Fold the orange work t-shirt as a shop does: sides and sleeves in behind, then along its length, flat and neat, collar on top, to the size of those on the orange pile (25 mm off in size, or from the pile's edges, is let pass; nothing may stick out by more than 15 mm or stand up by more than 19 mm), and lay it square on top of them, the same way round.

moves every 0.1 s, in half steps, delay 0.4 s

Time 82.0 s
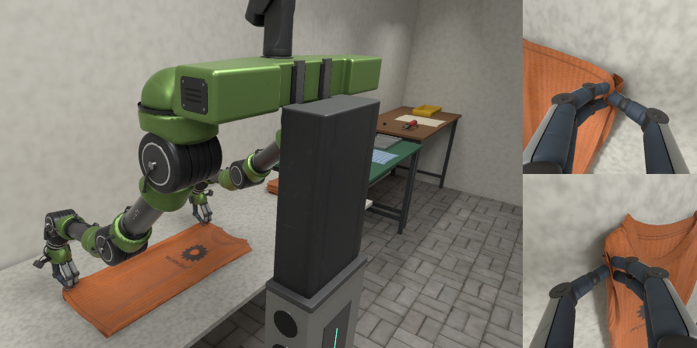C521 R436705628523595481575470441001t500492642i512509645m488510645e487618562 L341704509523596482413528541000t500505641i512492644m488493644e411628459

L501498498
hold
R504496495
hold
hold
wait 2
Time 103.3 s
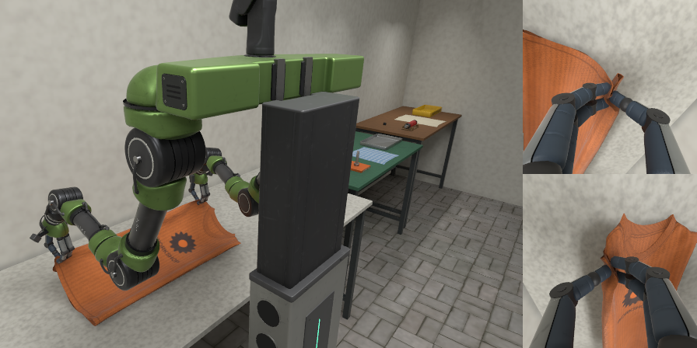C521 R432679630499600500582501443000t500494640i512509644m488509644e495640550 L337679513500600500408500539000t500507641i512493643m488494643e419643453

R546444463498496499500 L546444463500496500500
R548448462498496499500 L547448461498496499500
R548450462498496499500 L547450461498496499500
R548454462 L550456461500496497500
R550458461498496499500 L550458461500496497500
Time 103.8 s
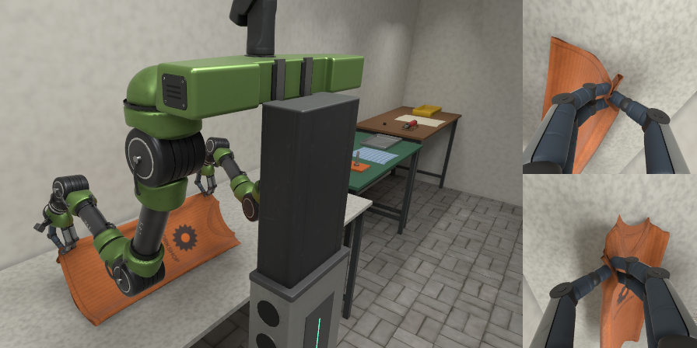C521 R440666624499600500584501445000t500494640i512509644m488509644e499643547 L345666507500600500407500536000t500507641i512493643m488494643e423645450

R550460461498496499500 L550460461
R550462461498496499500 L548462460498496499500
R547466461498496499500 L547466461498496499500
R546468463497496497500 L546468463497496497500
R544470464497496497500 L544470464
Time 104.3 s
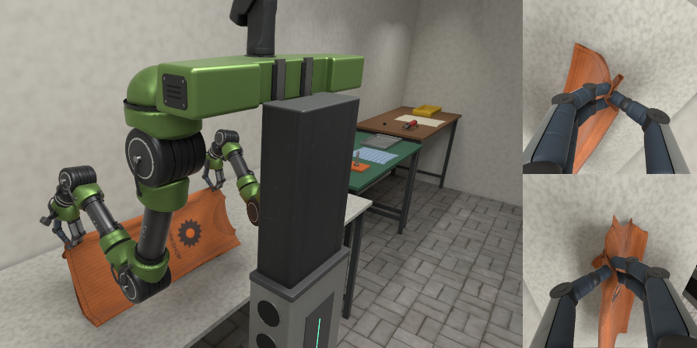C521 R450656616500600500585500447000t500494640i512509644m488509644e503645543 L355657499500600500406500534000t500507641i512493643m488494643e428647447

R546472465 L543472466497498497500
R542474467498498499500 L542474467
R539476467500498497500 L539476467498498499500
R536478470498498496500 L537478469498498499500
R534480473 L532482472
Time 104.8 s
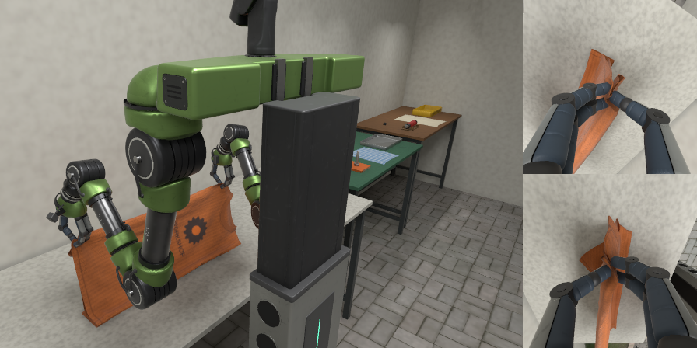C521 R460650608501600499586498450000t500494640i512509644m488509644e507647540 L365650491501600499405502531000t500507641i512493643m488494643e432649444

R524486481498498499500 L523488480500498497500
hold
hold
Rm500481490
hold
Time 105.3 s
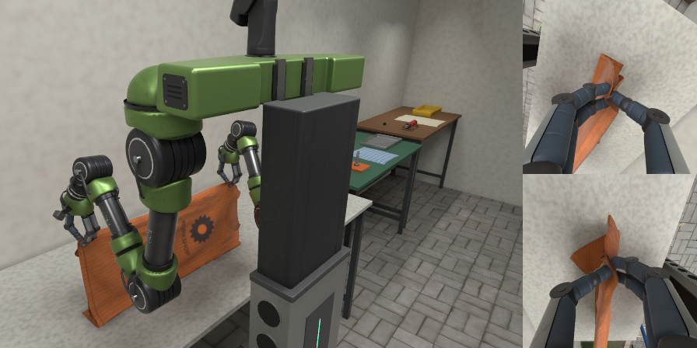C521 R468645602503600498587497451000t500494640i512509644m488509644e509648538 L373645485502600498405503530000t500507641i512493643m488494643e435650441

hold
hold
hold
B492500500
B479500500
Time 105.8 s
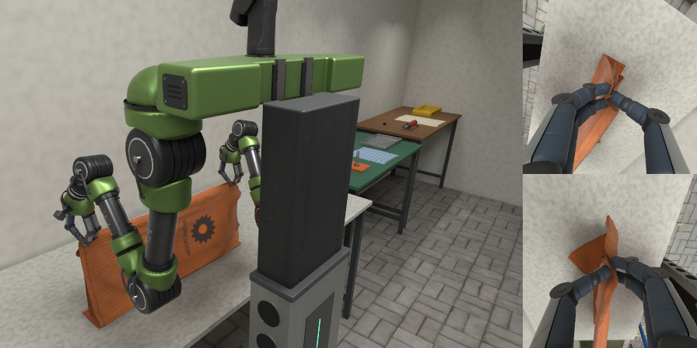C521 R469645601503600498587497451000t500494640i512509644m488509644e510648537 L373645485503600498405504530000t500507641i512493643m488494643e435650441

B468500500
B469500500
B481500500
hold
hold
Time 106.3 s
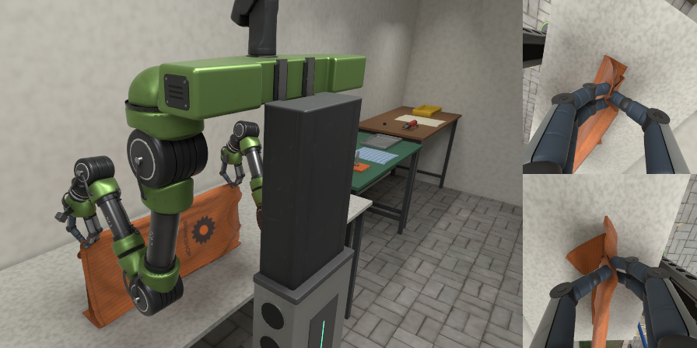C521 R472646599503600497587496451000t500494640i512509644m488509644e513648535 L376646482504600497405504530000t500507641i512493643m488494643e438650439

hold
hold
hold
hold
hold
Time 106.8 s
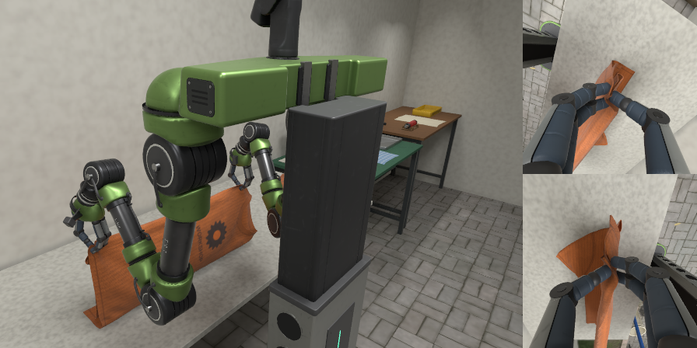C521 R478645593503600498587497451000t500494640i512509644m488509644e519648529 L383645477503600498405504530000t500507641i512493643m488494643e444650433

hold
hold
hold
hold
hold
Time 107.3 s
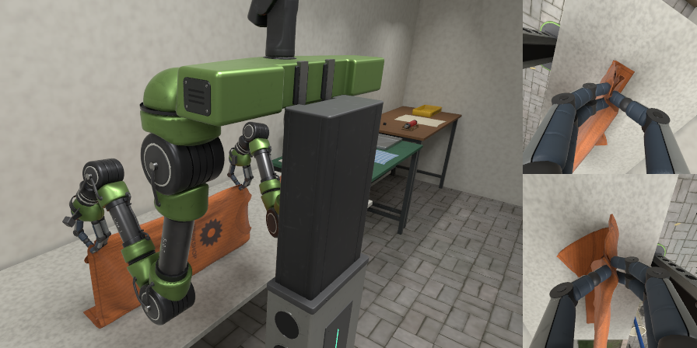C521 R479644593502600498587497451000t500494640i512509644m488509644e519648529 L383644476503600498405503530000t500507641i512493643m488494643e444650433

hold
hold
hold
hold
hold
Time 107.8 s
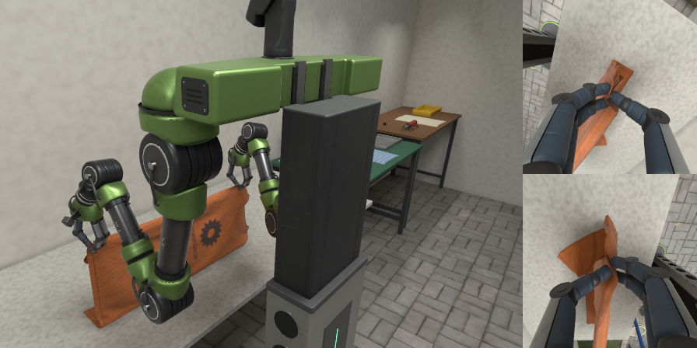C521 R478645594503600498587497451000t500494640i512509644m488509644e519648529 L383645477503600498405504530000t500507641i512493643m488494643e444650433

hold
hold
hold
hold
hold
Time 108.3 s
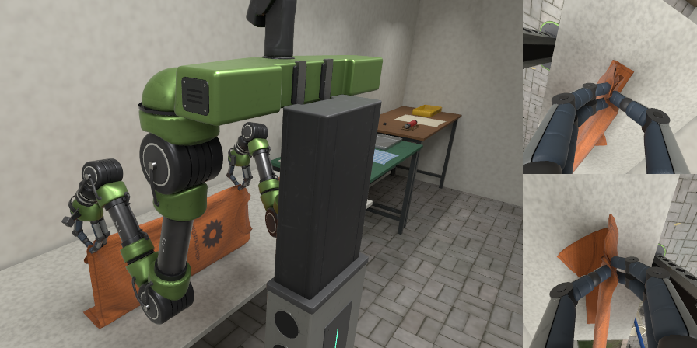C521 R478645594503600498587497451000t500494640i512509644m488509644e519648529 L383645477503600498405504530000t500507641i512493643m488494643e444650433

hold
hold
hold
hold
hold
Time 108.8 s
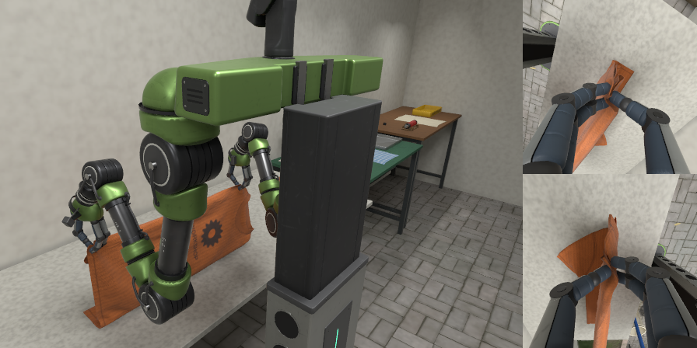C521 R478645594503600498587497451000t500494640i512509644m488509644e519648529 L383645477503600498405504530000t500507641i512493643m488494643e444650433

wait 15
R503498497 L503498497
R509498492 L511500491
R519498484498498499500 L520500483498498499500
R527500478497498497500 L528500477
R531500476497498497500 L531500474497496497500
R527502478498498496500 L528502477497498497500
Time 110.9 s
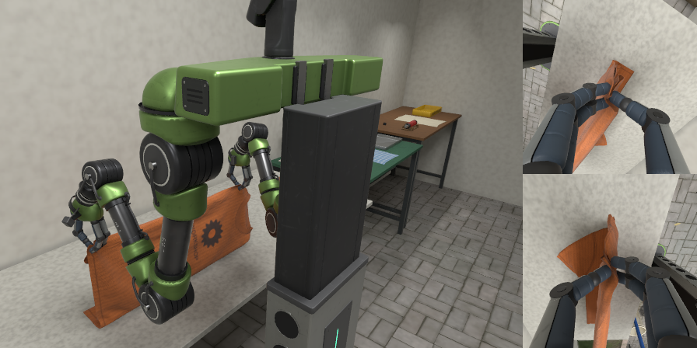C521 R478645593503600498587497451000t500494640i512509644m488509644e519648529 L383645477503600498405504530000t500507641i512493643m488494643e444650433

R523504483498498496500 L521504481497498497500
R516516487498500496500 L515516489497500497500
R511528491497502497500 L509528492497502497500
R505540494497502497500 L507540495498504496500
R504544495497504497500 L505546494
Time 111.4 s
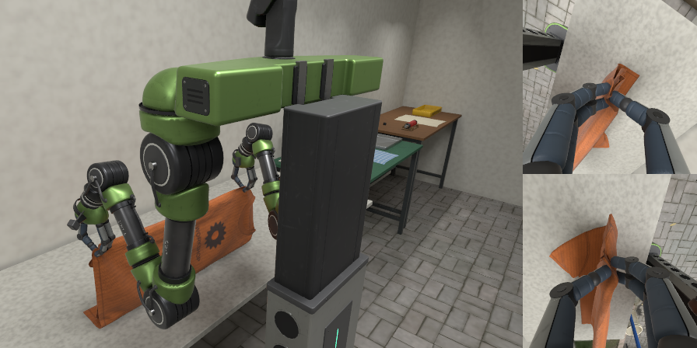C521 R483645590504600497588494452000t500494640i512509644m488509644e521649527 L388645473504600496404505528000t500507641i512493643m488494643e448650431

R503544497 L503546497500502497500
R500542500500502497500 L498544499498502499500
R497542500500502497500 L497542500497502497500
R495540503 L495540503
R493536505498502499500 L495538503498502499500
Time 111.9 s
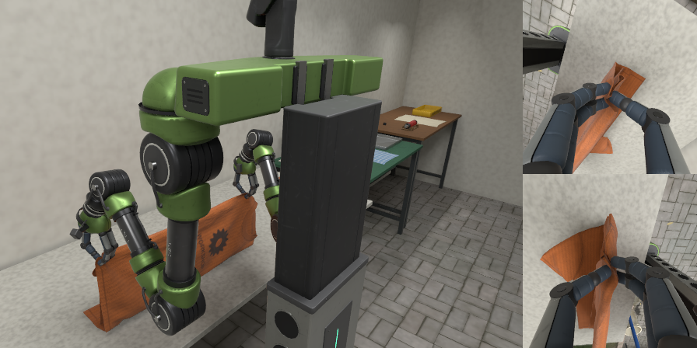C521 R485652588507600494587491451000t500494640i512509644m488509644e523650522 L390652471507600495405508529000t500507641i512493643m488494643e452651427

R493534505498500499500 L493534505498502499500
R493530505498500499500 L492530503
R493526505498500499500 L492526503
R495516503 L495516503
hold
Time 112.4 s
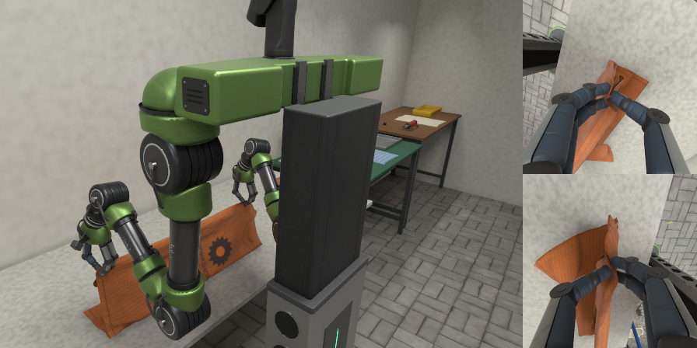C521 R484661589508599493586489450000t500494640i512509644m488509644e525651518 L389661472508599493405510531000t500507641i512493643m488494643e455652424

L500502500500500500500
hold
hold
hold
hold
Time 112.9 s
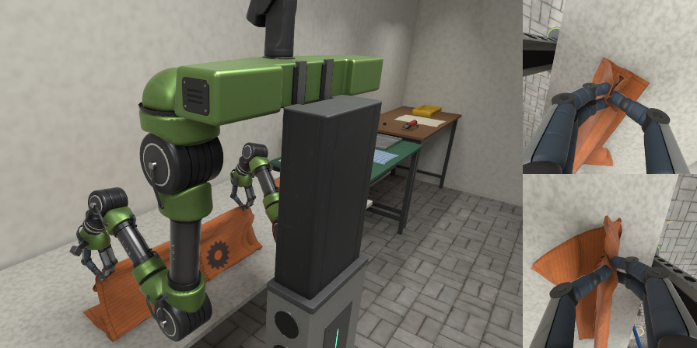C521 R482665590509599492586488450000t500494640i512509644m488509644e525651518 L388665473509599492405511531000t500507641i512493643m488494643e456652423

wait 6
B503500500
B513500500
B526500500
B533500500
B530500500
B519500500
hold
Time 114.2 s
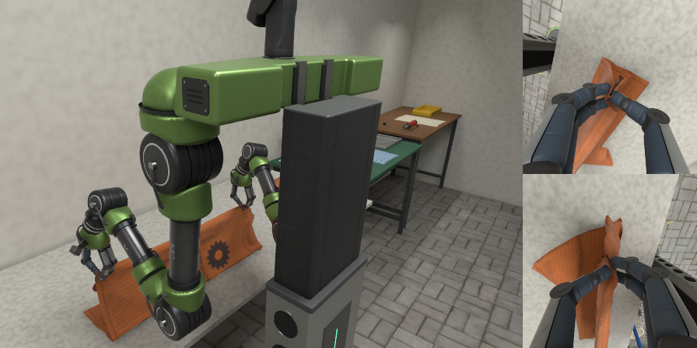C521 R482665591509599493586489450000t500494640i512509644m488509644e523651519 L387665474509599493405511531000t500507641i512493643m488494643e454652425

L515490486
hold
hold
hold
hold
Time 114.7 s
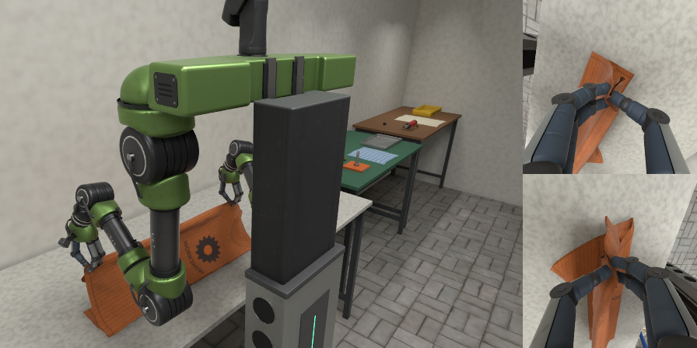C521 R470666601510599492586488450000t500494640i512509644m488509644e514651527 L375666484510599492406512531000t500507641i512493643m488494643e445652432

hold
hold
hold
hold
hold
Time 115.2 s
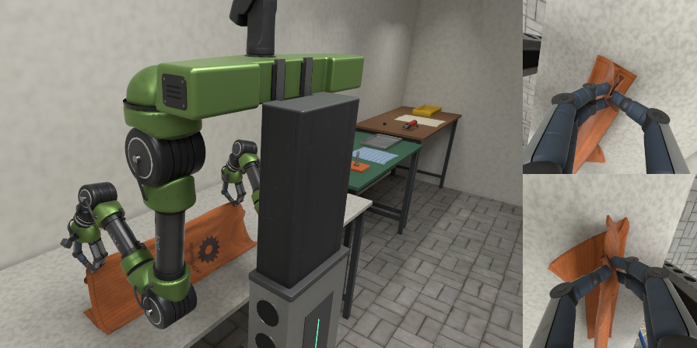C521 R472665599509599492586488450000t500494640i512509644m488509644e514651526 L377665482509599492406511531000t500507641i512493643m488494643e445652432

hold
hold
hold
R503498497 L503498497
hold
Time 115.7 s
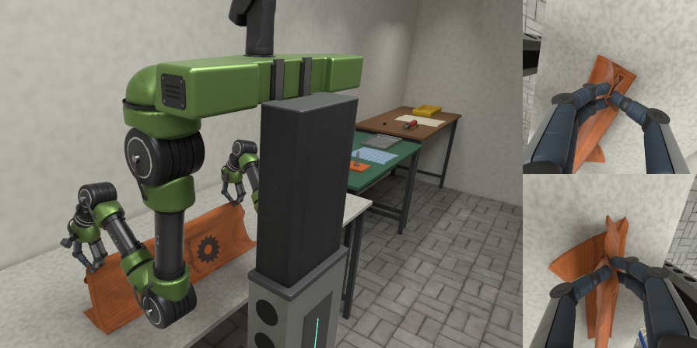C521 R472665599509599492586488450000t500494640i512509644m488509644e514651526 L377665482509599492406511531000t500507641i512493643m488494643e446652432

hold
hold
hold
hold
hold
